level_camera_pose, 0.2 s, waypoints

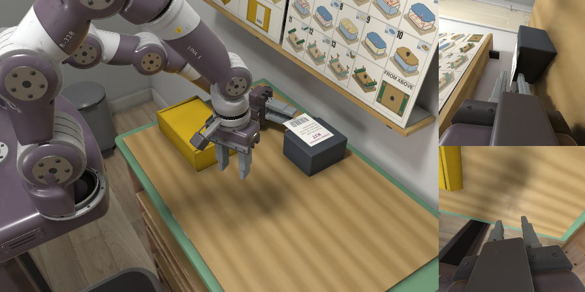R -7 633 638, 0 100 0, 85 0 -53, 40. L 149 728 918, 79 0 -61, 1 100 1, 24. Base. Camera 814, -4 67 74, 100 6 0
R498658410500600500585500447040 L537682480579500439501600501024 B500500500

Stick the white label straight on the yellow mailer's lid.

L537682479579500439501600501000
